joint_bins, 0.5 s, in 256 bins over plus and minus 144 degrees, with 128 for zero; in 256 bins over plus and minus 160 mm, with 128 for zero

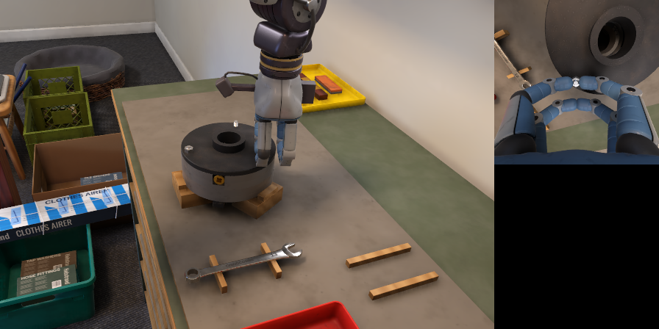R joints -14 28 93 1 60 -57, 873 146 103, 0 1 -100, 33 95 1, 7, tips 18 -12 131, 18 11 131, -18 5 130, -18 -6 130. Torso joints 293. Base. Camera 617 -377 483, 31 77 -56, 94 -35 4

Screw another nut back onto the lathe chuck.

128 126 131 128 127 181 0 128 130 127 128 125 126 128 125 125 128 131 126 128 128 128 128
